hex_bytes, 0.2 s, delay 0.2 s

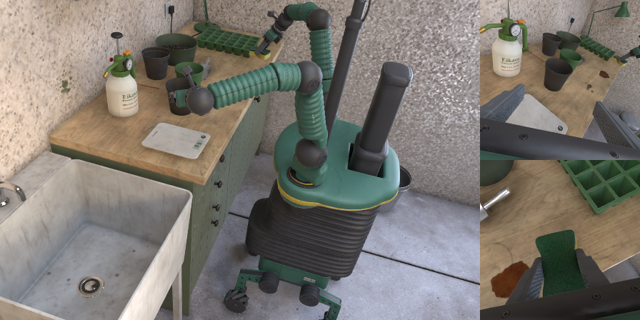R 181 792 1937, -43 86 26, 52 0 85, 51. L -95 636 1145, -17 43 89, 97 -9 22, 110. Base. Camera 1812, 6 61 79, 100 -10 0

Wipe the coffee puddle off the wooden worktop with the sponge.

7AE75991B8138057C98C9800800800800800800000800800800
